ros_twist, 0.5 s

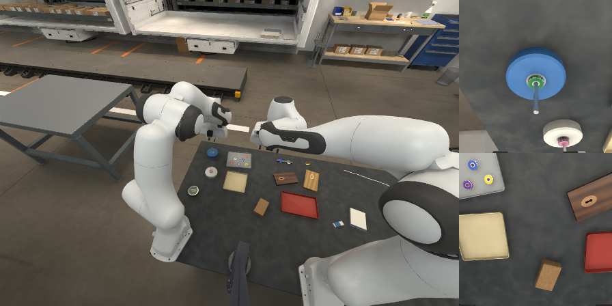R 482 -19 295, 0 0 -100, 0 -100 0, 80. L 611 351 131, -31 1 -95, -3 -100 0, 36. Camera -87 22 908, 61 18 -77, 28 -96 0

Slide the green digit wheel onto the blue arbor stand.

finished: true
